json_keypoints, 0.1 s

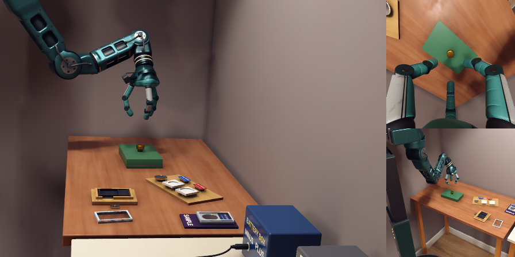R 449 246 1026, 0 -1 -100, -63 78 0, 60, tips 0 -39 152, 33 19 153, -33 19 153. Base. Camera 1061 -1528 1393, -23 95 -21, 96 25 7
{"arm": {"points": [449.9, 246.4, 1145.5, 474.4, 214.5, 1025.6, 424.2, 277.0, 1025.5], "thumb": [0.0, -38.7, 152.5], "index": [33.1, 19.1, 153.0], "middle": [-33.1, 19.1, 152.8]}, "base": [0.0, 0.0, 0.000]}

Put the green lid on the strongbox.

{"arm": {"points": [450.2, 246.8, 1152.4, 475.0, 213.8, 1032.5, 423.5, 277.9, 1032.3], "thumb": [0.0, -39.6, 152.4], "index": [34.4, 19.4, 152.9], "middle": [-34.4, 19.4, 152.8]}, "base": [0.1, 0.0, 0.000]}
